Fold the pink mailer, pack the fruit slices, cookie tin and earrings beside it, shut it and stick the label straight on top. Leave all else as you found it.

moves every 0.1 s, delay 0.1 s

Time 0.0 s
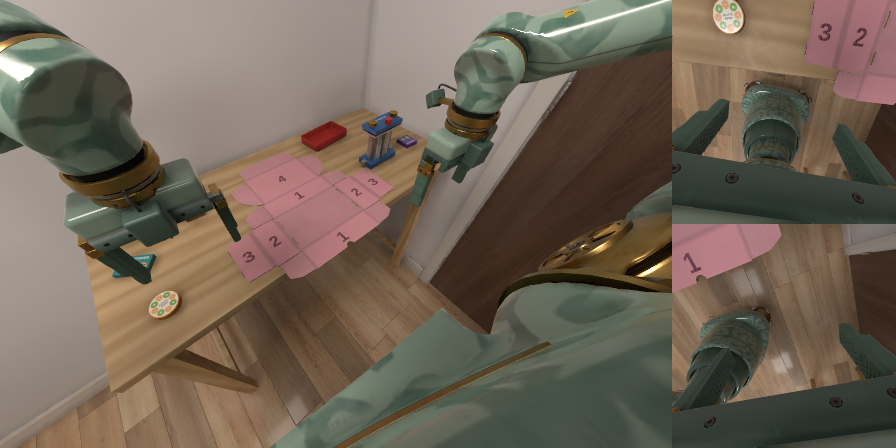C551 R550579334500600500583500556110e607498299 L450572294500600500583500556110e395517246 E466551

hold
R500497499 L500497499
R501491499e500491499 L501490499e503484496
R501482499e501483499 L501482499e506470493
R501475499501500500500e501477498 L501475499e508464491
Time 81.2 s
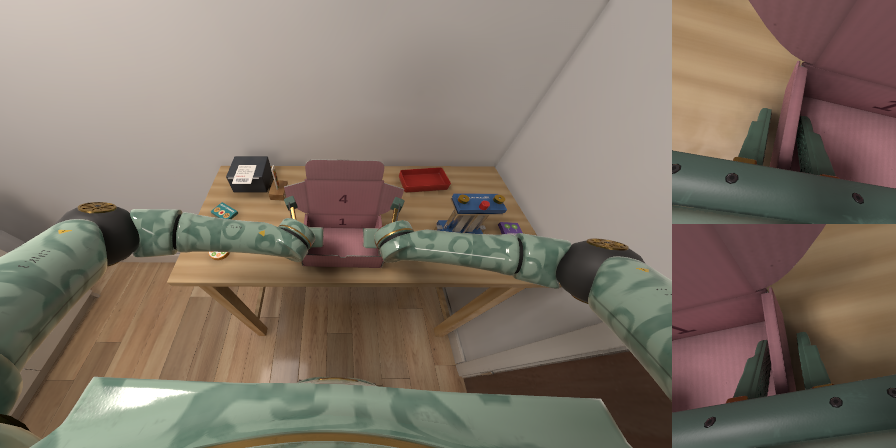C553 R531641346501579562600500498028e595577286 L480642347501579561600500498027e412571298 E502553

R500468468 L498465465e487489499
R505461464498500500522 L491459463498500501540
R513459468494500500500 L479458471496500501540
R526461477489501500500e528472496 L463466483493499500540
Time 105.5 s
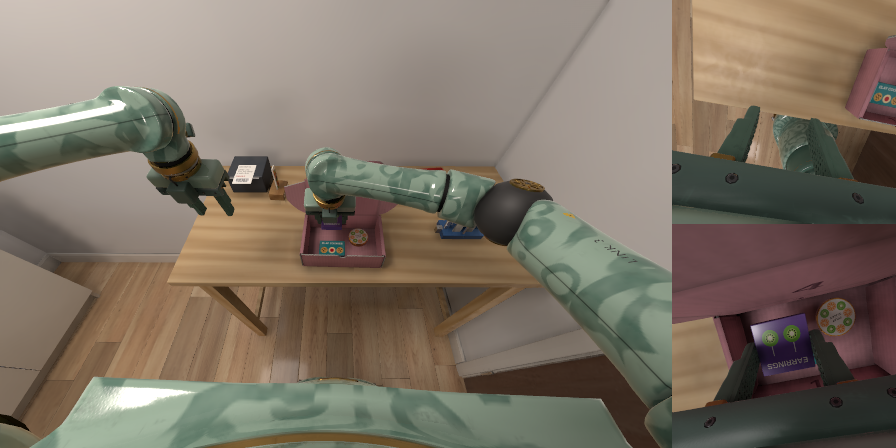C553 R497623345501597526600500497053e562564302 L437597331501600509600500496050e378538281 E502553

R499515502
R499528505
R499536508
R500538508
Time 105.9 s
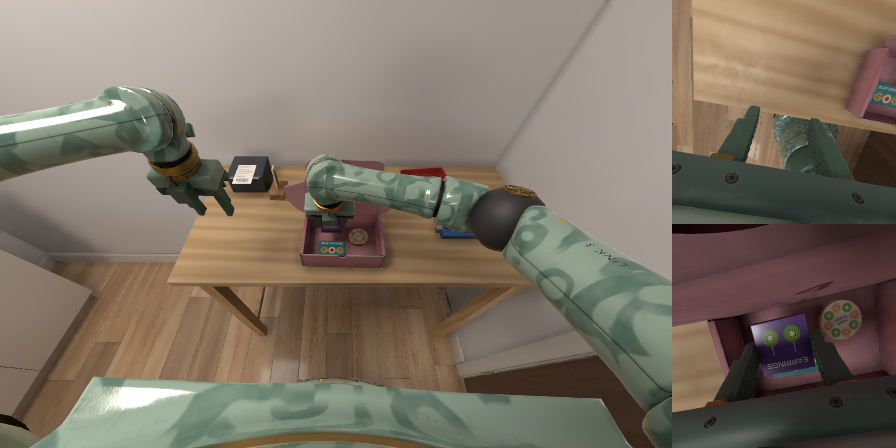C553 R497629346501597526600500497053e561567301 L437597331501600509600500496050e378538282 E502553

R500533505501500500500
R500523502
R500513500
R500506500
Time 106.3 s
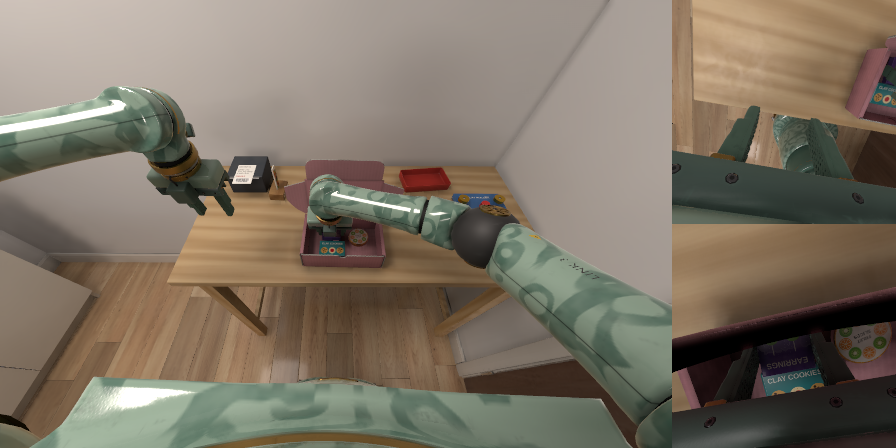C553 R496642349501597526600500497053e556573298 L437597331501600509600500496050e378538281 E502553

hold
hold
hold
R501504499499500500512 L504500505501506499490
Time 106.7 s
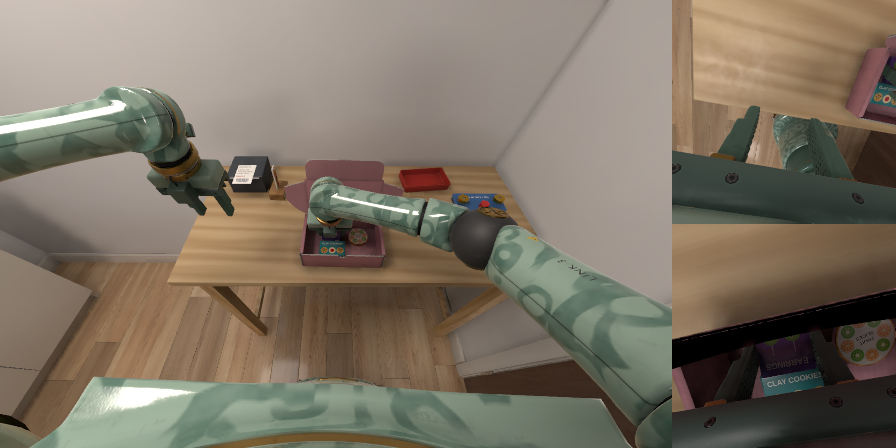C553 R496643349501596527600500497053e556573298 L437597331501600509600500496050e378538282 E502553

R501502499 L509501510503514497500
R500492499500500500500 L515502516506523494500
R499476498 L519502520509531491500
R500458497 L522502522510535490500
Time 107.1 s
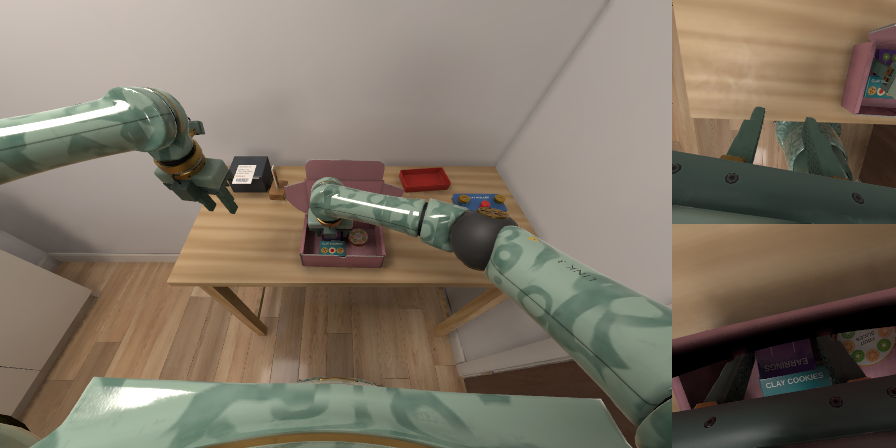C553 R496642349501597526600500497065e556573298 L440597334507599512597496478040e378540282 E502553

R501444497500500500505e513473513 L523503523510536490500
R500436497e511466514 L524503523510537490500
R500434498 L524502522511537489500
R500432499 L524501522511537489500
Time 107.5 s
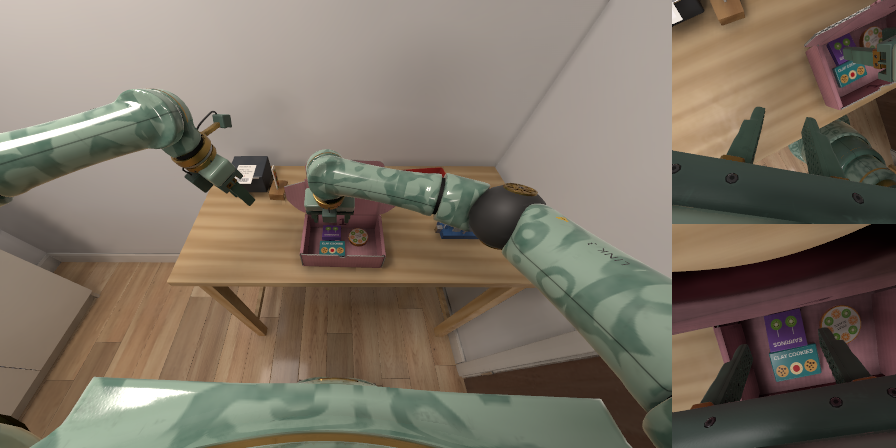C553 R496622348500596527600500497070e561563302 L450599343529595515573489432040e381546284 E502553

R500432500 L523502521511536490500
R500433500 L523503521510536490500
R499437499500498499500 L521502519509534490500
R497448496501491499500 L517501515508527492500
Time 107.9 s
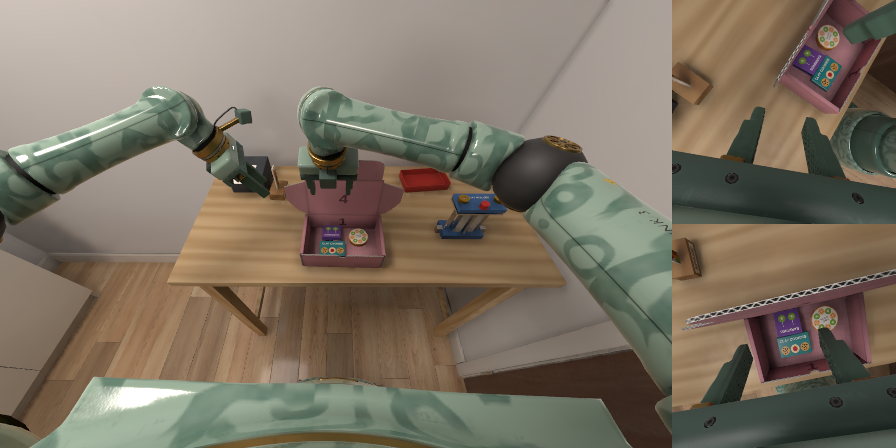C553 R496598347500596527600500497070e563547306 L458600351547588509533492406040e388553290 E502553

R494463493503482499500 L511501509506519495500
R492481489504473498500 L506500504504510497500
R489493487506467497500
R488500486507464497500e505519499
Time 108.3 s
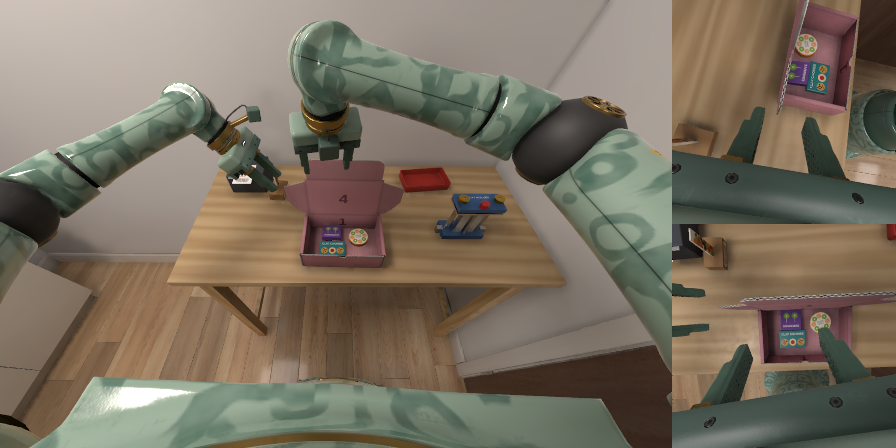C553 R494578345495595530598498521070e564539307 L465600357558582498497500400040e396557295 E502553

R488500486507463497500e506522498
R488500485506463497500e505521497
R488500485506463497500
R488500484507462497500 L500500499
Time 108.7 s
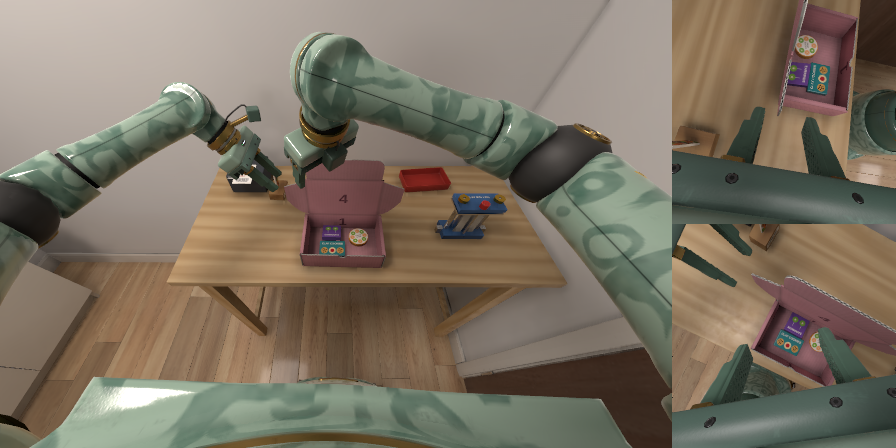C553 R489578339483592534574489567070e567547306 L465600357558582498497500400040e395557295 E502553

R488500484507463497500
R489500486506464497500
R491499492506466498500
R496498509504474498500e497514497
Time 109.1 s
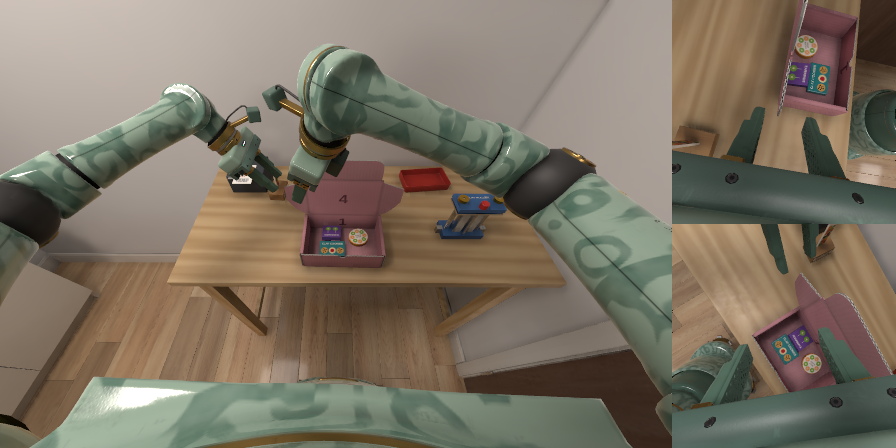C553 R484578333469590530529479593070e568554305 L465601357558582498497500400040e395557295 E502553

R502497529503484499500e494508499
R507496547502492499500e491500501
R510495559501497500500
R511493562
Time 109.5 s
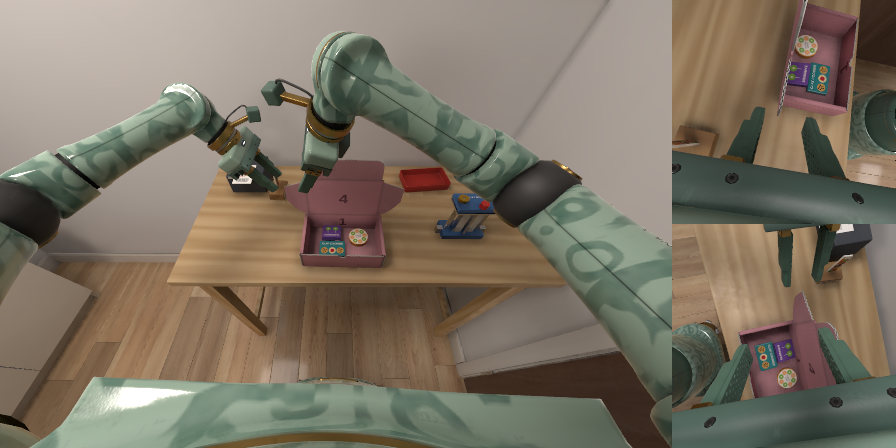C553 R484577340464590525504474597070e566556304 L465600357558582498497500400040e395557295 E502553

R512494560
R510495548
R507496533
R504497517
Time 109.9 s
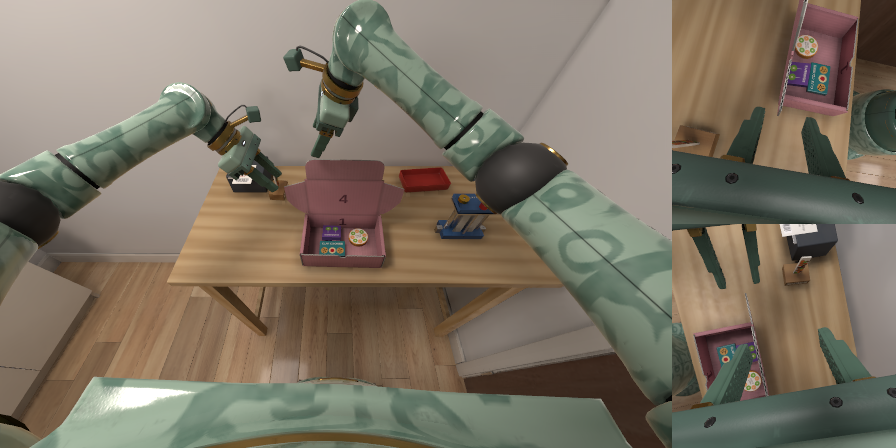C553 R489575367463590524502475597070e557550305 L465600357558582498497500400040e395557295 E502553

hold
hold
hold
R499503500 L503505500
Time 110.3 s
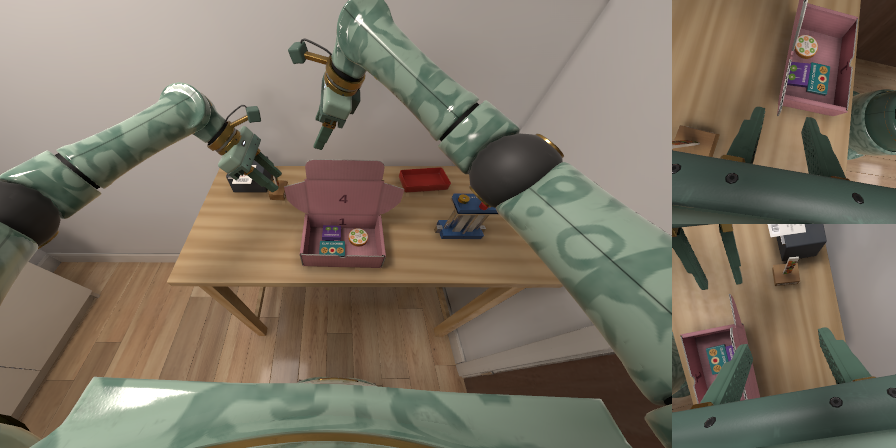C553 R490574371463589525502474597070e555548306 L465600357558582498497500400040e395557295 E502553

R499509500 L507512499
R499516500 L512520498
R499519501 L515524499500499501500e509509503
R498516501 L514523499e508507502
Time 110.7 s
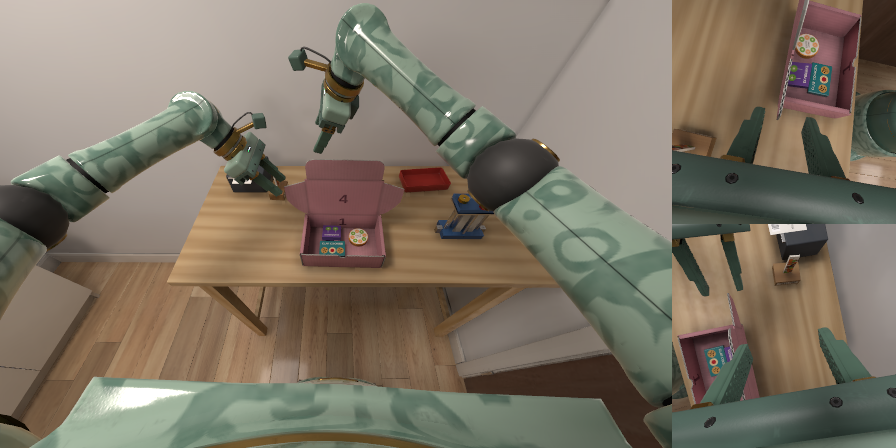C553 R489578372463589525503474596070e555551305 L467605357558582498497500400040e397560295 E502553

R498512500500499500500 L509516499500499500460
R499506499 L504508499
hold
hold
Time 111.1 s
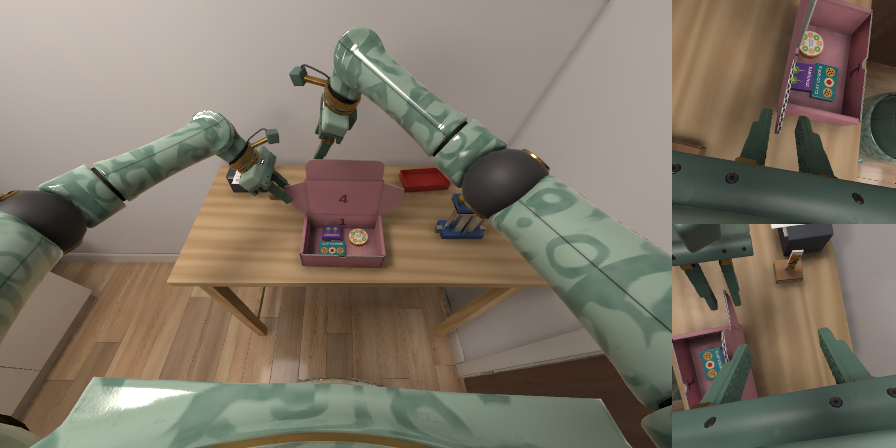C553 R489583372463589525502474597070e554553305 L472612356557582498498500400026e400562296 E502553

R500499498
R500500491
R500501483499500500500
R500506478495500500500
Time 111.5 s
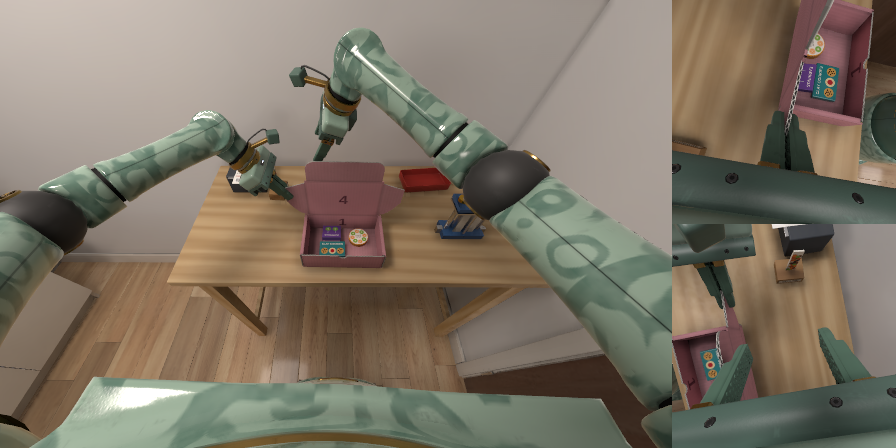C553 R489584371463589525502474596070e555554305 L472613356558582499498500400002e400562296 E502553

R500510478491500500500
R500517479488500500500
R499523480487500500500
R499530482487500500500
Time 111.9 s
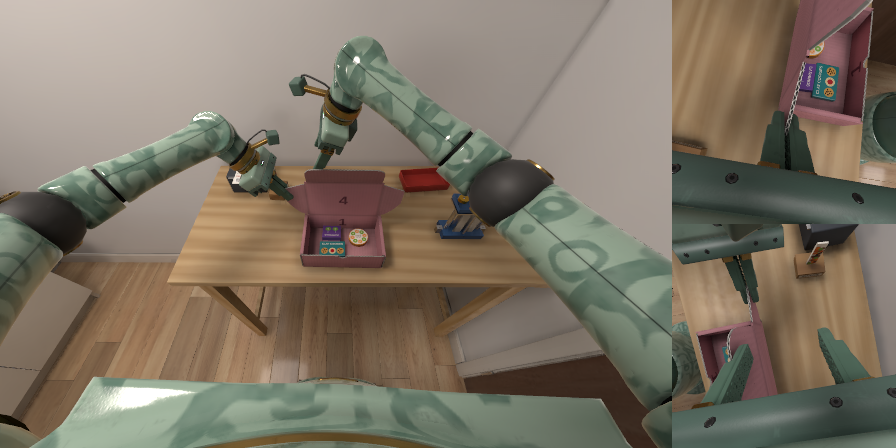C553 R489586363462591516502484599069e558557304 L472613356558582499497501400002e400562296 E502553

R500533486489500500500
R500535491493500500500
R500535495497500499460
R500525497499500499460
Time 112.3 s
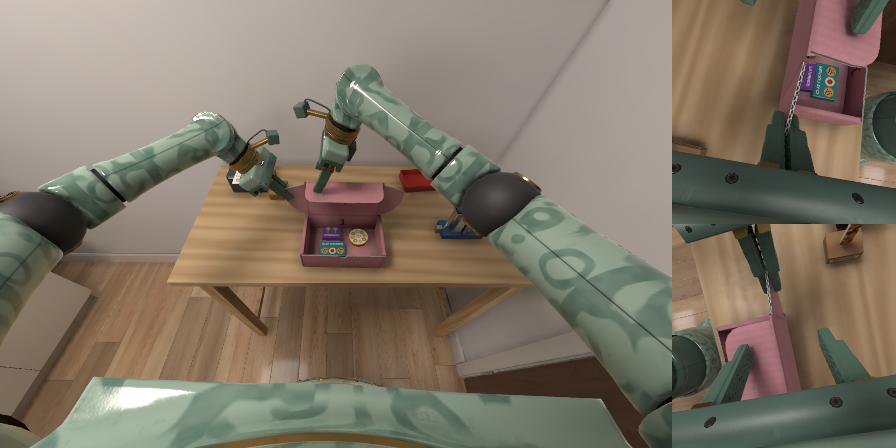C553 R489598357462592502503499600070e556562303 L472613356558582499497501400002e400562296 E502553

R500511500501500499460
R500503501501500500500 L501499499
hold
L501499498500501500500
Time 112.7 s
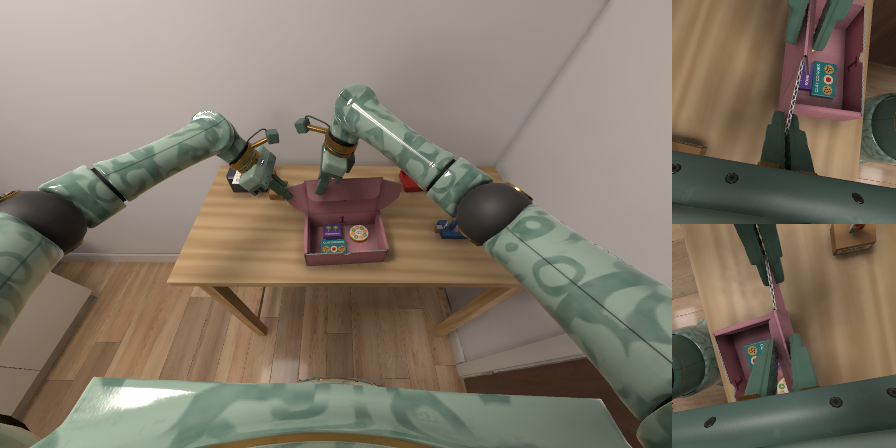C553 R489604356463593501502500600014e556564302 L472612356558582499498500400002e400562296 E502553

R500499500501500500540
R500494500501500500540
R500488500500500500540
R500483500500500500518
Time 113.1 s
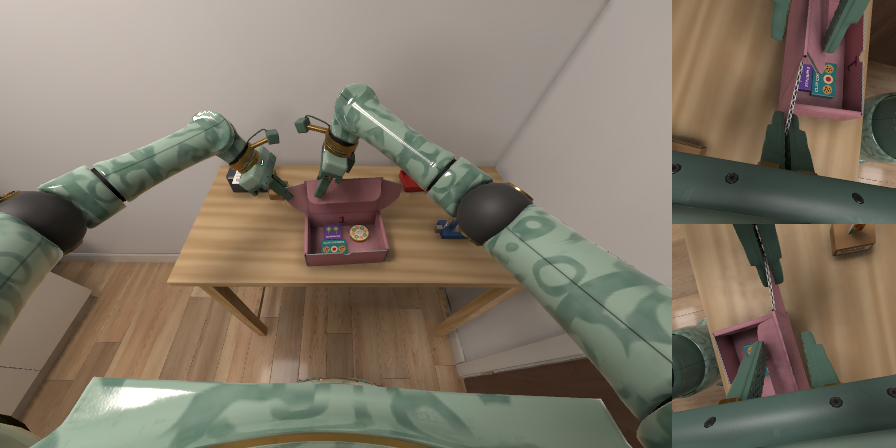C553 R489603356463593501502500600052e556564302 L472612356558582499498500400002e400562296 E502553

R503479499
R514476498501500502490
R527476498500500503500
R543485499500500505500
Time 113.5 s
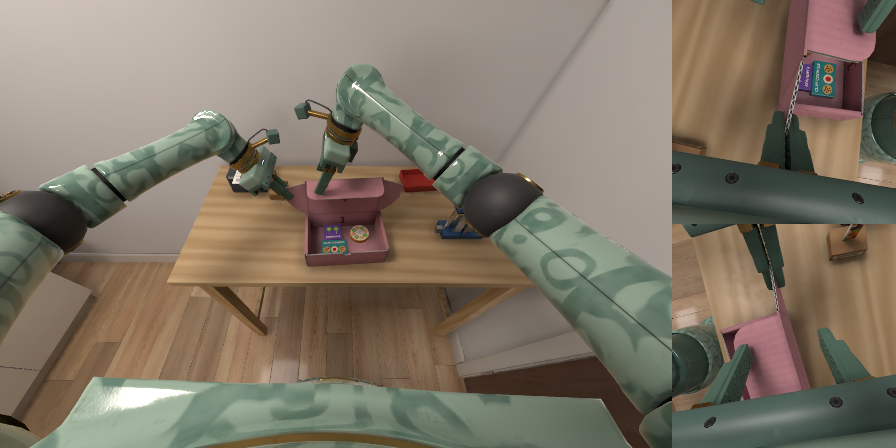C553 R491595356462592501502500600060e559561303 L472612356557582499497500400002e400562296 E502553

R553494500500500506500
R559501500499500506500
R561501499499500506500
R561502499500500507500
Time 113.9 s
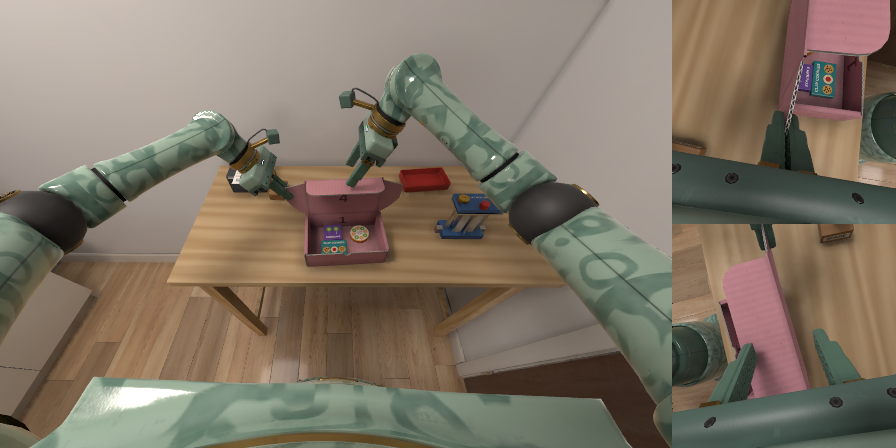C553 R508591356456590502502499600060e577564300 L472612356558582498497500400002e400562296 E502553

R561502499500500507500
R559503500500500506500
R554505500499500505500
R535513500499499504500
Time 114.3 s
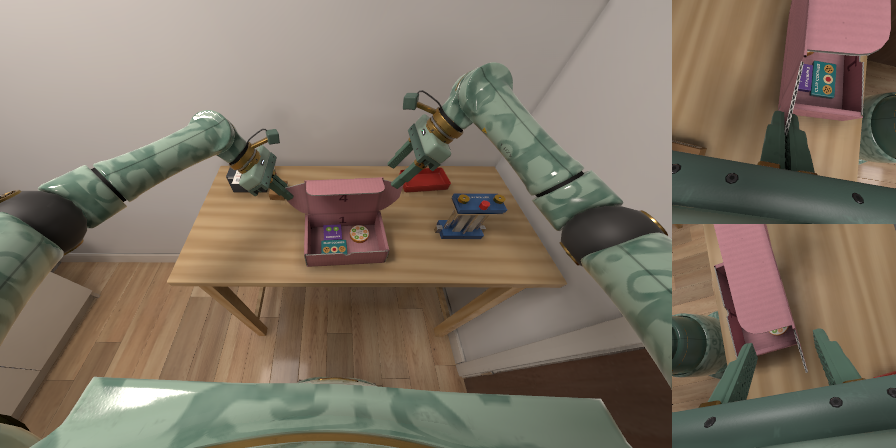C553 R536593356447585502503499600060e595567292 L472612356557582498497500400002e400562296 E502553

R516521500500499503500
R499524500500500502500
R491520499e491514497
R491511499
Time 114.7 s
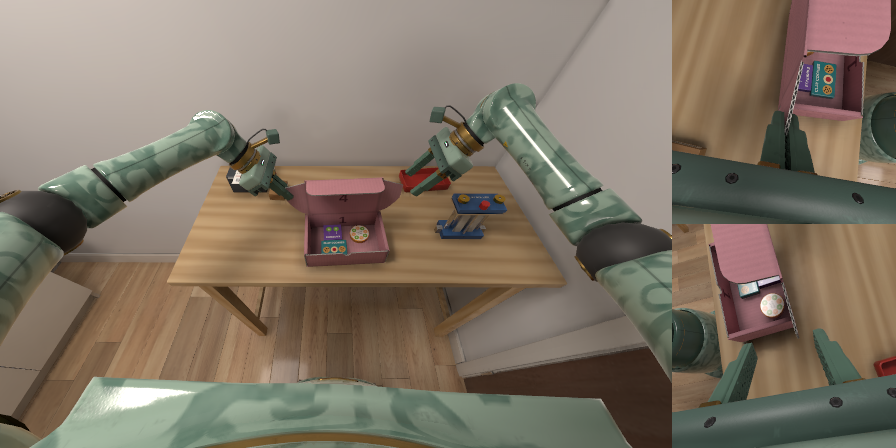C553 R545600356443582501502500600060e598571288 L472612356558582498497500400002e400562296 E502553

hold
hold
hold
R498504502500499500500
R494508504500498500500
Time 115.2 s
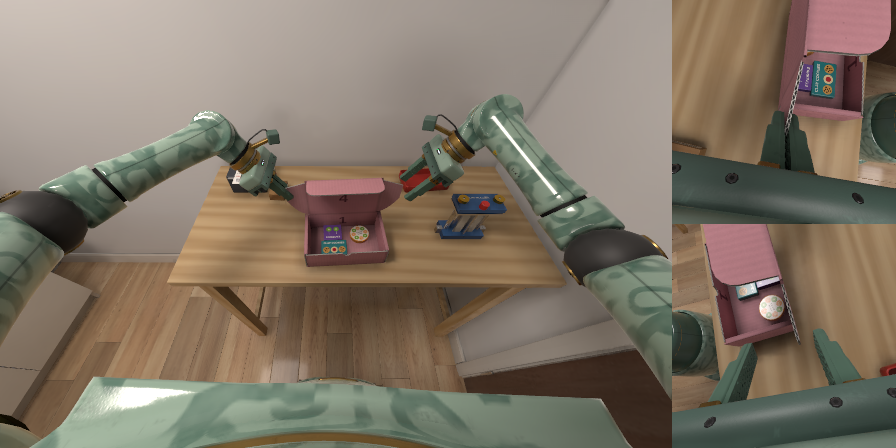C553 R543603356443582501502500600060e596573288 L472613356557582498497500400002e400562296 E502553

R490513508500496500500
R489516510500495500500
R490515509500495500500
R493511506501497499460
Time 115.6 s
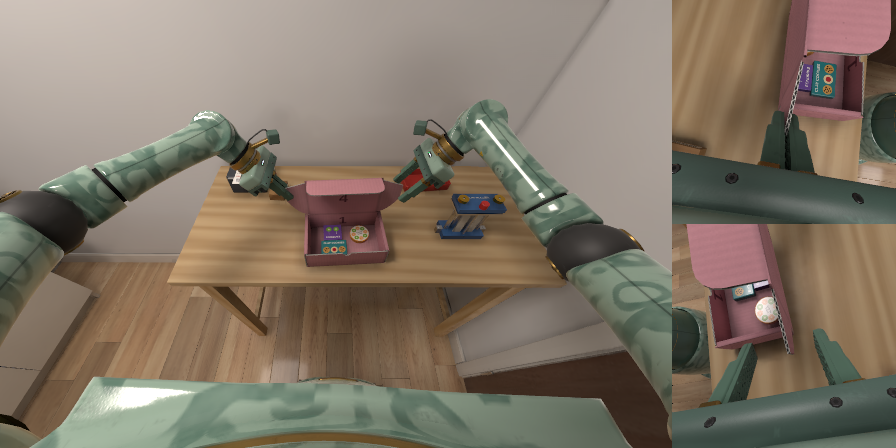C553 R540608359442582498497500600060e590573291 L472613356557582498497500400002e400562296 E502553

R496505503501498499460
R499501500500500500460
R500500499500500500480
R500500499500502500500 L500499499500498500500
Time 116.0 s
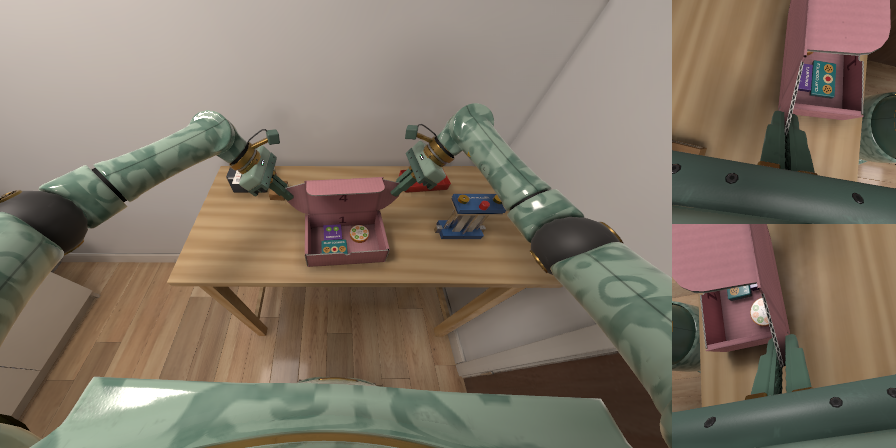C553 R538611361443582496494500600002e586573293 L472613356557582498498500400002e400562296 E502553

R500500497500508500500 L501500495500488500500
R500500495500516500500 L502500491501477500500
R499500491500523500500 L503500488501471500500
R498500490500529500500 L504500488500469500500
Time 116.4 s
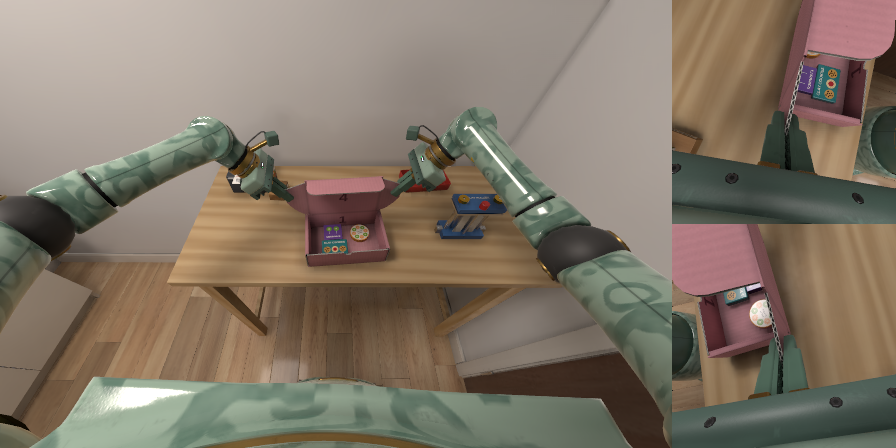C553 R538611360443582503505499600002e590576289 L472613355557582508515500401002e395562293 E502553

R497500489500532500500 L505500489499468500500
R496500490499533500500 L506500490499467500500
R494500490499533500500e509513483 L507501491499467500500
R493500491500534500500e502513486 L508501492500466500500
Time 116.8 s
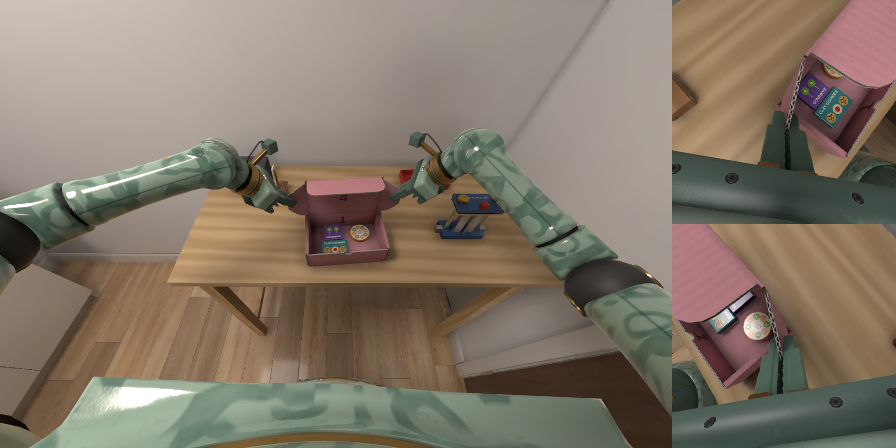C553 R537611356449582528547500588002e599582279 L474613350547582533557500418002e389561288 E502553

R492500491501533500500e496514490 L509501492500466501500
R491501492502533500500 L509502493501467500500
R491501493503533500500 L509503494503467500500
R490502493504532501500 L510503495504467500500
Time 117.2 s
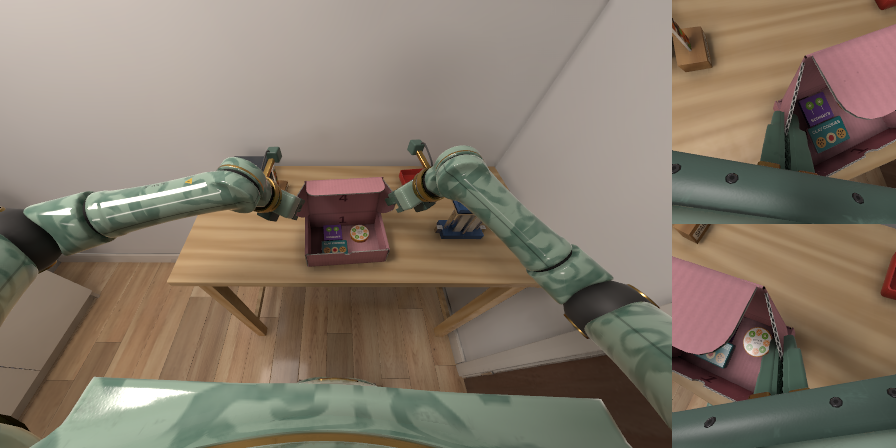C553 R534611353468581549584499555002e598588274 L477612347526581553589500455002e394565291 E502553

R490502493506531502500 L510504495506468499500
R491504492509528502500 L509505495508472499500
R493505492512524503500 L507507494512477498500
R495507491515518503500 L506509492515482498500
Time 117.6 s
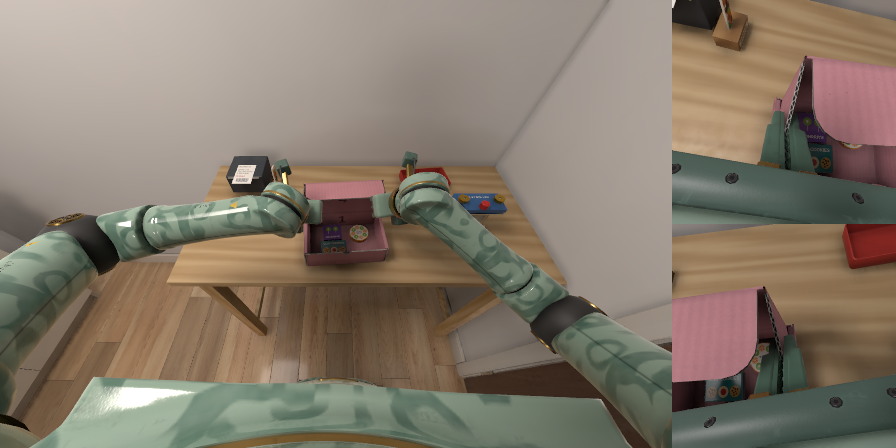C553 R530612349492575566599500513002e587596271 L481613344501575566600500499002e409574295 E502553

R498509490518510503500 L503511491518489500500
R501511489520503501500 L501512490520496501500
R502512490522500500500 L499513490521500502500e501513489
R502512491521499500500 L498513491520501503500e502510491
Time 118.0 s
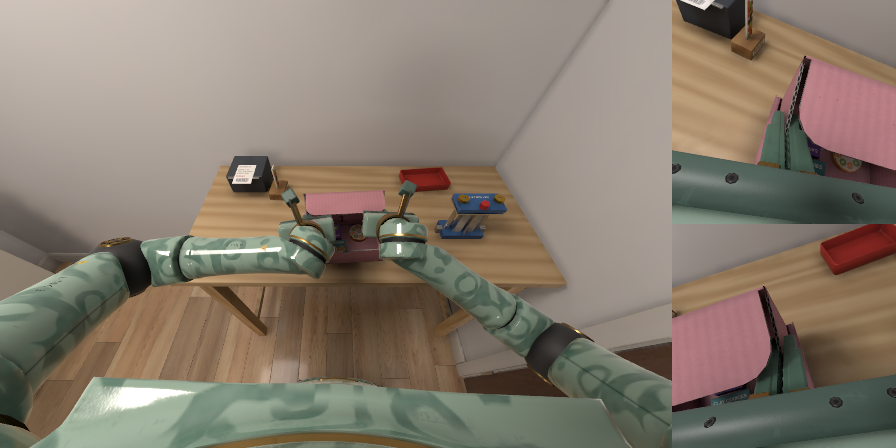C553 R529615346500556583600504496002e587602262 L483616341490556582599495515002e416585291 E502553

R502511493519498499500 L498512492518501503500e503510492
R502510494515498499514 L498510494515501503500e504509493
R502507496509499499500 L499507497509500502500
L499502499
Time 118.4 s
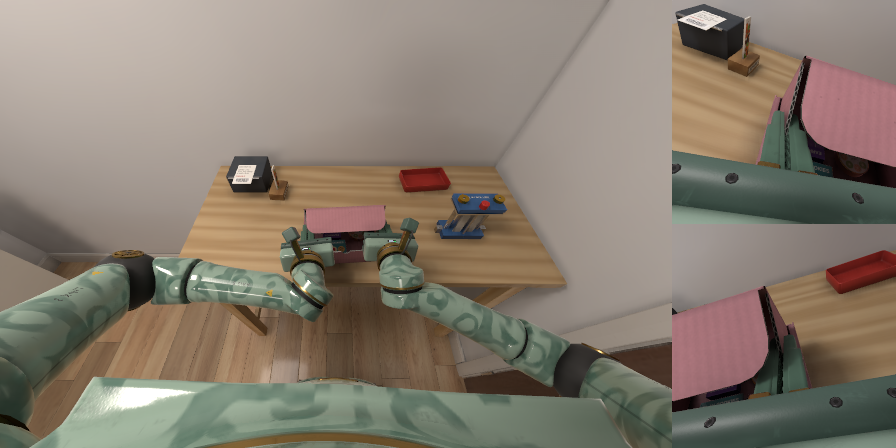C553 R529620342498532595600505501007e593603255 L483621337491532594599495511002e416588288 E502553

L500500500500500501500
R500499499
R500496489
R501492478
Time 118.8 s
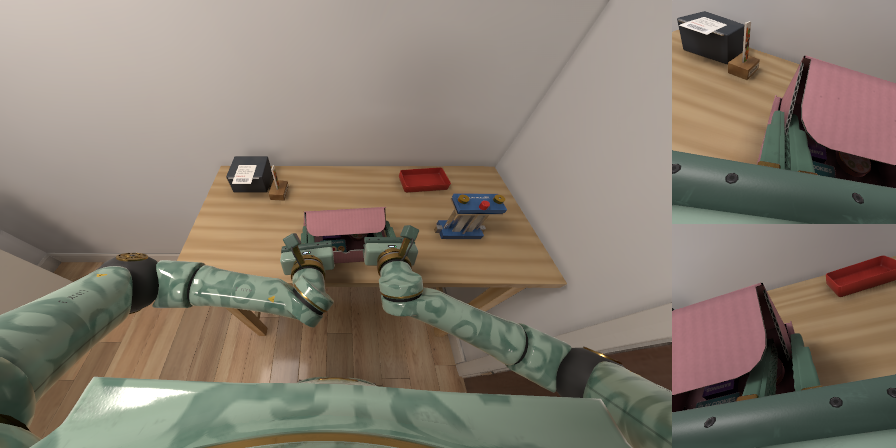C553 R529621342498529596600504501016e593603254 L483622337490530595599496511002e417589287 E502553

R501491472
R501491473e507501486
R502494483498496497500
R505497494494491494500
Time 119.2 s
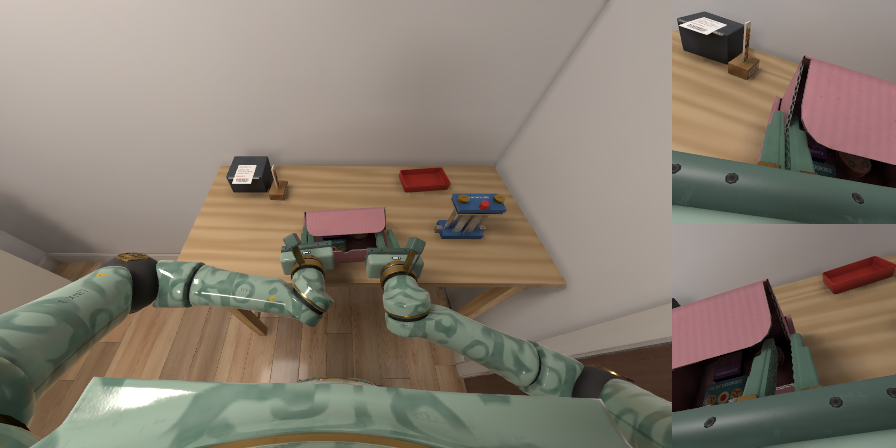C553 R530618332498530595600504501016e596604248 L483622337490530595599496511002e417589287 E502553

R509498500489484490500
R513498500485479487500
R516498499482476484500
R516497498481474483540e539446526
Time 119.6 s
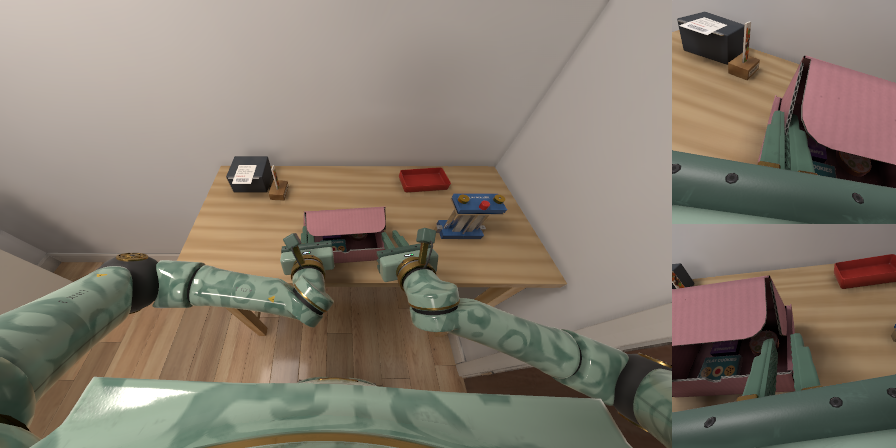C553 R533616330484544589597493522016e608594252 L483622337490529595599496511002e417589287 E502553

R515495499480473484540
R514493501480474484540
R509489505480474484517
R504484509480474483500
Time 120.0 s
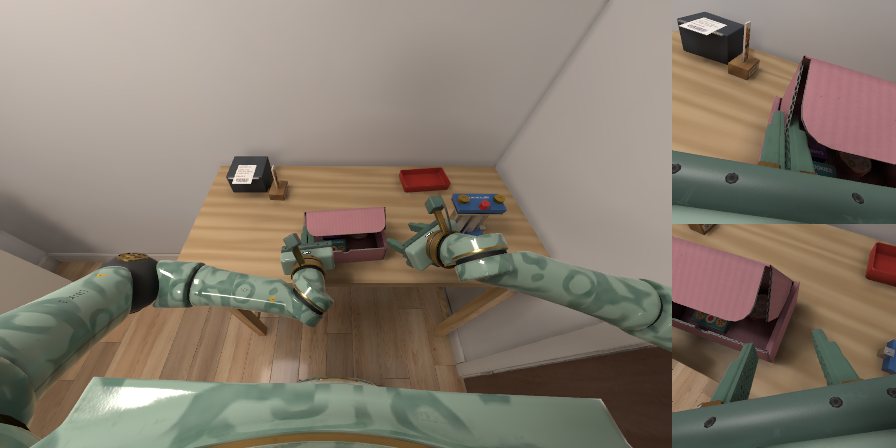C553 R539615329469570564579482559058e621573262 L483622337490529595599496511002e417589287 E502553

R501480512480473483500
R499479512481473484500
R498479512481474484500
R494481510481475484500
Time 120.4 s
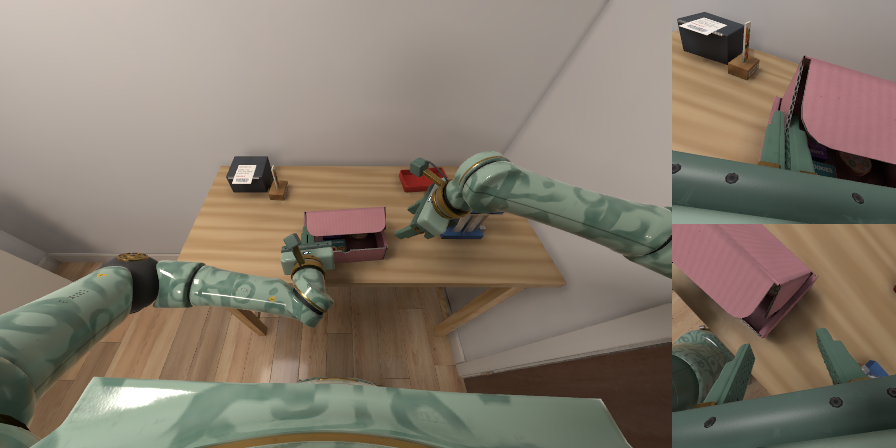C553 R540608334470591530547487587066e617559278 L483622337490529595599496511002e417589287 E502553

R480485509482476485500
R466491507484478487500
R454496505486481488500
R450500504488484489500
